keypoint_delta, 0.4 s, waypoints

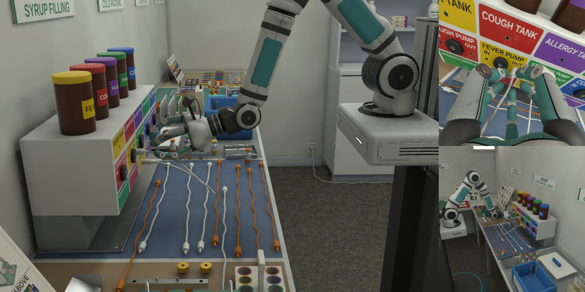R -172 381 1111, -95 30 -10, 10 57 81, 33, tips 0 -24 146, 23 -7 146, 14 20 146, -15 21 147, -23 -8 146. Base. Camera 1375, -1 33 94, 100 2 0

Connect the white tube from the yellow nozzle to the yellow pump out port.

R514487510507526503501498508t500500500i500500500m500500500r500499499l500500500 B500500500
